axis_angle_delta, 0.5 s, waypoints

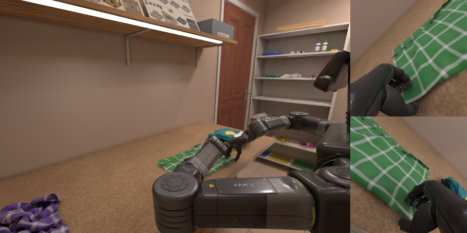R 493 -159 21, 5 0 -100, 100 4 5, 34, tips 15 22 124, 21 71 125, 4 72 125, -12 72 122, -27 74 109. L 509 139 21, 5 -1 -100, -100 8 -5, 34, tips 15 -22 124, 21 -71 125, 4 -71 125, -12 -72 122, -28 -74 109. Base. Camera 77 659 468, 71 -67 -24, -69 -73 0

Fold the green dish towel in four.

right position: 0.0 0.0 -0.7; rotation: 0.56 -0.76 -0.34 0.1; gripper: 3.1; thumb: 0.0 0.2 0.0; index: 0.0 -0.2 0.0; middle: 0.0 -0.2 0.0; ring: 0.0 -0.2 0.0; little: 0.0 -0.2 0.0
left position: -0.1 0.1 -0.7; rotation: 0.34 0.79 -0.52 0.1; gripper: 3.2; thumb: 0.0 -0.2 0.0; index: 0.0 0.2 0.0; middle: 0.0 0.2 0.0; ring: 0.0 0.2 0.0; little: 0.0 0.2 0.0
base: 0.0 0.0 0.0
